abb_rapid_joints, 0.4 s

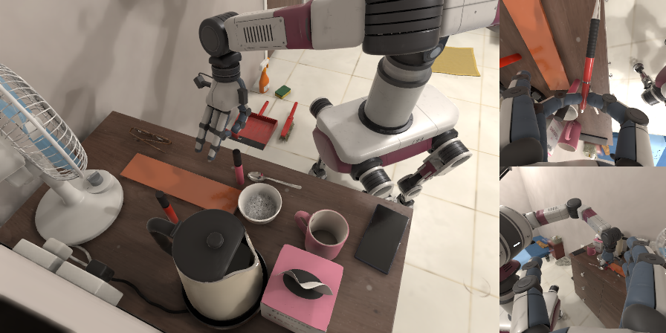R joints 142 70 51 102 10 -65 -5, 512 -204 409, -5 100 -7, 100 5 4, 126, tips 0 -75 145, 23 74 147, 0 74 147, -23 74 147. L joints 118 16 60 79 97 77 -92, 658 134 110, 12 24 -96, -86 -45 -22, 5, tips 0 15 130, 23 -83 143, 0 -8 130, -23 -86 142. Torso joints 148. Camera 764 627 676, -17 -56 -81, -93 35 -5
T_ROB_R: MoveAbsJ [142.4,69.7,50.7,102.1,9.7,-65.3,-5.4], vmax, fine, tool0;
T_ROB_R: g_MoveTo 126.1;
T_ROB_R: Set_thumb [0.0,-75.3,145.1];
T_ROB_R: Set_index [23.0,73.6,146.7];
T_ROB_R: Set_middle [0.0,73.6,146.7];
T_ROB_R: Set_ring [-23.0,73.6,146.7];
T_ROB_L: MoveAbsJ [117.9,15.7,60.3,78.9,96.5,76.8,-91.7], vmax, fine, tool0;
T_ROB_L: g_MoveTo 5.3;
T_ROB_L: Set_thumb [0.0,14.7,129.7];
T_ROB_L: Set_index [23.0,-83.4,143.3];
T_ROB_L: Set_middle [0.0,-8.3,129.8];
T_ROB_L: Set_ring [-23.0,-86.2,141.8];
Set_torso [147.9];

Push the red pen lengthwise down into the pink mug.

T_ROB_R: MoveAbsJ [142.5,69.7,50.7,102.1,9.7,-65.3,-5.3], vmax, fine, tool0;
T_ROB_L: MoveAbsJ [130.3,15.7,57.9,89.6,90.9,84.6,-99.7], vmax, fine, tool0;
T_ROB_L: g_MoveTo 0.0;
T_ROB_L: Set_thumb [0.0,5.9,124.2];
T_ROB_L: Set_index [23.0,-82.9,143.1];
T_ROB_L: Set_middle [0.0,2.5,124.5];
T_ROB_L: Set_ring [-23.0,-89.0,139.9];
